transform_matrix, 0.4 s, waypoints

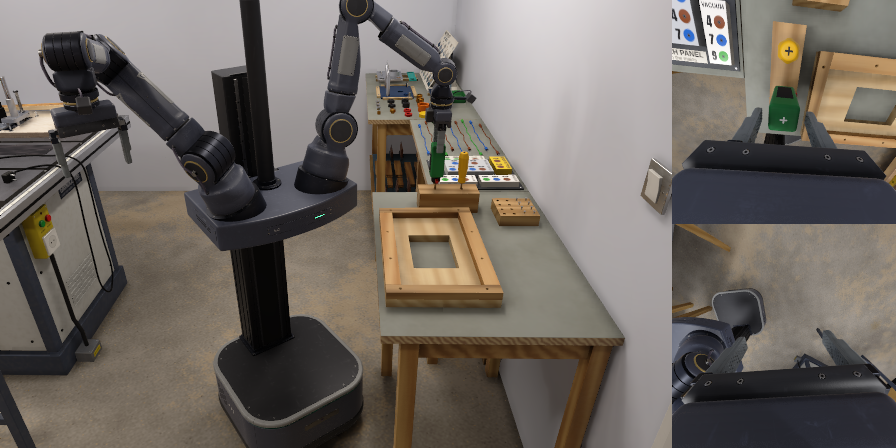R 205 -484 401, 0 0 -100, 0 -100 0, 110. L 208 481 223, 0 0 -100, 82 -57 0, 62. Base. Camera 1305 -619 810, -73 47 -49, 56 83 -2
right matrix: 1.000 0.000 -0.001 0.205 0.000 -1.000 0.000 -0.484 -0.001 0.000 -1.000 0.401; gripper: 0.110
left matrix: 0.575 0.818 -0.004 0.208 0.818 -0.575 0.002 0.481 -0.001 -0.005 -1.000 0.223; gripper: 0.062
base: 0.000 0.000 0.000

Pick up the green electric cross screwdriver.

right matrix: 1.000 0.000 -0.001 0.205 0.000 -1.000 0.000 -0.483 -0.001 0.000 -1.000 0.401
left matrix: 0.568 0.823 -0.005 0.209 0.823 -0.568 0.002 0.481 -0.001 -0.005 -1.000 0.155
